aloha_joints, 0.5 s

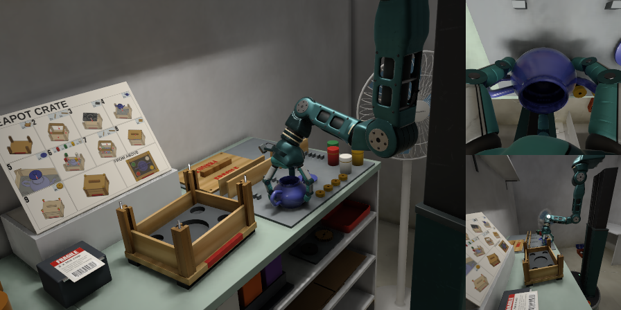R joints -2 -5 104 38 -86 110, 366 78 46, 0 0 -100, -26 -96 0, 96, tips 0 -57 153, 49 28 152, -48 28 152. Torso joints 838. Base. Camera -505 752 619, 81 -46 -37, -53 -84 -11
[-0.038, -0.088, 1.822, 0.661, -1.508, 1.911, 0.65, 0.000, -0.057, 0.153, 0.049, 0.028, 0.152, -0.048, 0.028, 0.152, 0.838, 0.000, 0.000, 0.000]

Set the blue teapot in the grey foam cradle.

[-0.041, -0.084, 1.875, 0.659, -1.552, 1.948, 0.52, 0.000, -0.028, 0.148, 0.008, 0.004, 0.139, -0.007, 0.003, 0.138, 0.838, 0.000, 0.000, 0.000]
